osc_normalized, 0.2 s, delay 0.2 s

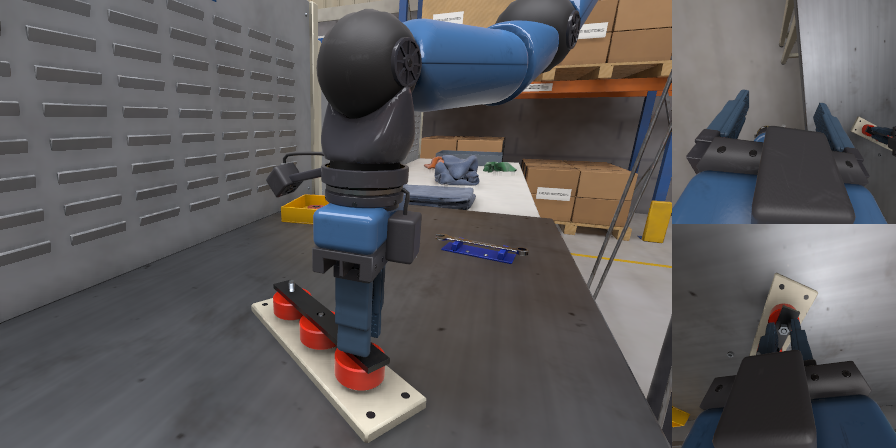R 612 41 64, 0 0 -100, 66 75 0, 21. L 444 407 284, 45 24 -86, 53 -85 4, 94. Base. Camera 722 308 248, -29 -91 -28, -95 31 0

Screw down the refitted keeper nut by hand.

[0.000, 0.000, 0.000, -0.001, 0.001, 0.009, 1.00, 0.000, 0.000, 0.000, 0.000, 0.000, 0.000, -1.00, 0.000, 0.000, 0.000]
